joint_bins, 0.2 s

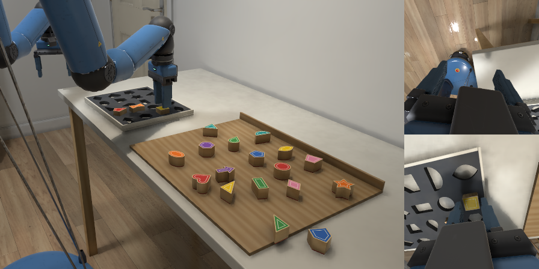R joints -23 14 92 0 -105 31, 483 -44 56, 0 1 -100, -14 -99 -1, 37. L joints 40 2 109 0 -111 20, 355 447 68, 0 0 -100, 87 -50 0, 94. Torso joints 710. Base. Camera -227 -974 462, 63 66 -41, 73 -68 2

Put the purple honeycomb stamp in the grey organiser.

134 124 142 128 118 116 136 128 128 128 128 128 128 255 128 128 128 128
